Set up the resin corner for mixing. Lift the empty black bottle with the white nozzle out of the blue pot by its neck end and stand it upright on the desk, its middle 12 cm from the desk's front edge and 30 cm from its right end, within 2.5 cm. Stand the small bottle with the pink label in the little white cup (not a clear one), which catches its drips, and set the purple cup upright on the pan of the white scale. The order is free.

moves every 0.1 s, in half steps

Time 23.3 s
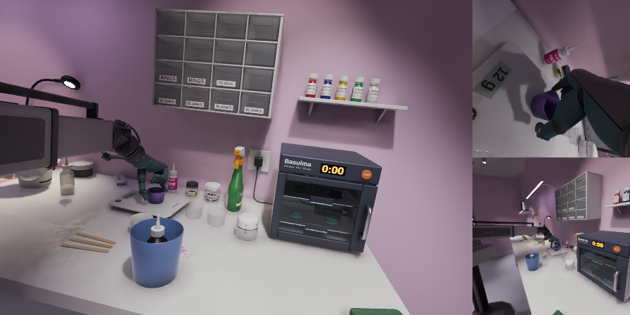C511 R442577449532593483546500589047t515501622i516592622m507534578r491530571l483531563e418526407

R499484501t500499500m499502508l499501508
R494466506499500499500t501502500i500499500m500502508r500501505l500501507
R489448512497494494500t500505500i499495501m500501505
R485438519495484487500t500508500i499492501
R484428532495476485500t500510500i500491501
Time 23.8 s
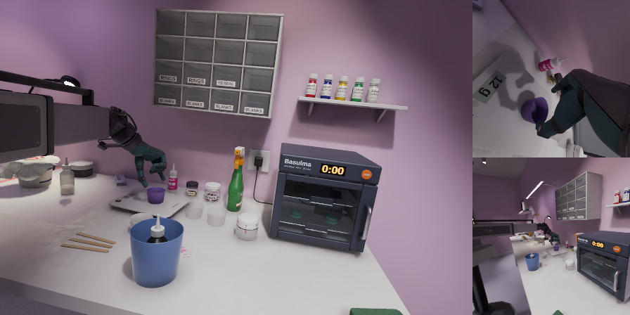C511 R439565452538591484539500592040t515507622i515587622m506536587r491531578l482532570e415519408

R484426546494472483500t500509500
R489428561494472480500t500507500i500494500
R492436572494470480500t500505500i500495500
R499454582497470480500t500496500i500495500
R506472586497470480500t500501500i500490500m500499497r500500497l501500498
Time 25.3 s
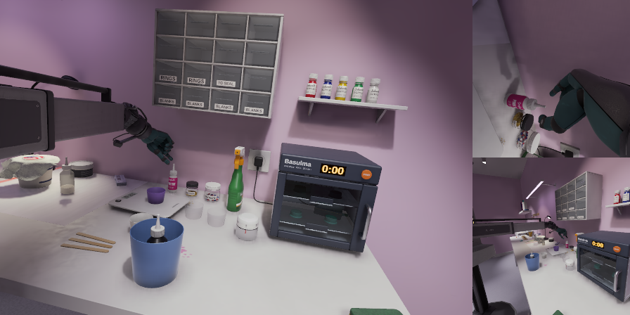C511 R442558485567574502496500600025t515517622i515578623m506536587r491531579l482532570e414516431

R521552501t500504500i500494500
R521552501t500507500i500491500
R518542501t500510500i500489500
R513528501t500511500i500491500
R506514500t500509500i500497500
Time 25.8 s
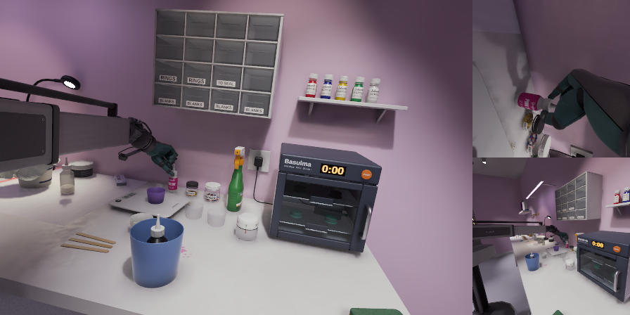C511 R446568486567574502496500600009t515527623i515566623m506536587r491531579l482532570e418526432

Rt500501500
Rt501503498i501494499m500500499r500500498
Rt502508497i502487498m500498496r500499496l501499497
Rt502514495i502484496l502499496
Rm500498496r500499496
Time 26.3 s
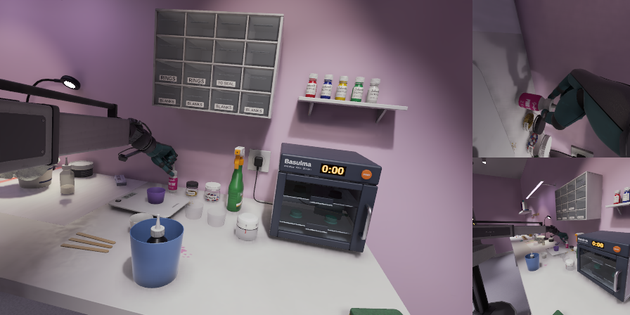C511 R446568485567574502496500600007t515528622i515565623m506535584r492531576l482532568e418527432

R504498498t502516495i503484496m500498496r500499496l502500496
R504482493t501511497i502489498m500498496r500499496l501499496
R504462484500504500500t501507499i501493499m500499496r500499496l501499496
R502442460500508500500m500499496r500499496l501499496
R501432435501514501500t501508498m501499496r500499496
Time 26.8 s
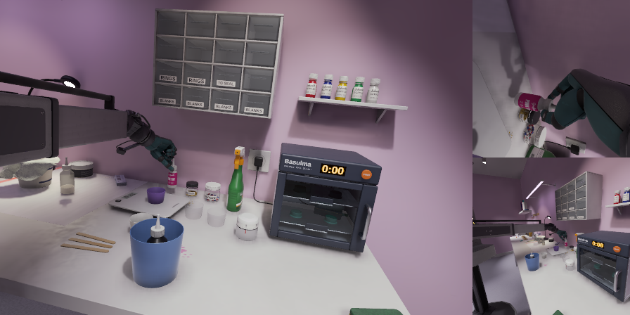C511 R446560480567574500500500600006t515527622i516564623m506532578r492529570l484530561e417521428

R501434415501518501500t501511497i501491498m501499496r500499496
R500442404499520501500t501513496i501490498m500500496r500499496l500501499
R500454398499520501500t501514496i501488498m500500497r500500496l500501499
R502464397500520500500t501515495i502486497m500500497l500501499
R503472392499520499500t501516495i502485497m500500497r500500497l500500499
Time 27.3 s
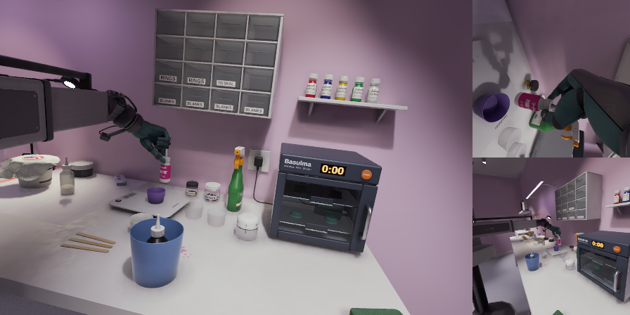C511 R446548454565575490517499599005t515528622i516563622m507532573r492528566l483531558e414509408

R501476388497520500500r500500497
R500482387497520500500m500501498
R501488385499522499500l501500500
R501502385499522499500
R501516388499522499500t502515495i502488497r500501498
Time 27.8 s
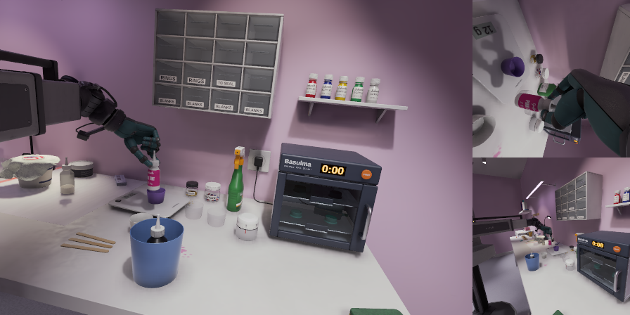C511 R446545424563575478534499594006t515527622i516563622m507533570r492528565l483531557e411506385

R502532400497518500500
R502542416497516500500t501515495
R501542443499512499500t501515495i502485496
R501538467500508500500
R501524487t501513496i502486497
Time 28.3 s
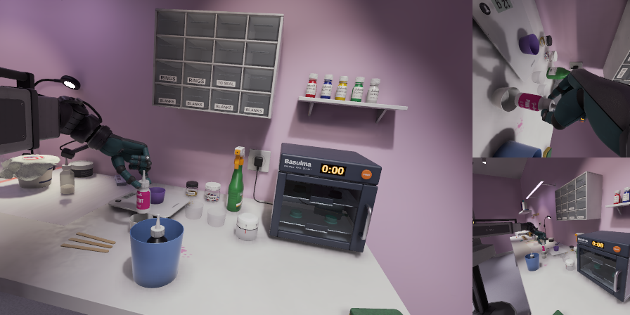C511 R445555408560575471543499590005t515528622i515564622m507533570r493529564l483531557e409514371

R503510494t501509498i501491499
Rt501507498i501493499
Rm500500501r499500499l500500502
Ri501494499m500500502r499500500
R501510501m500500503l501500503
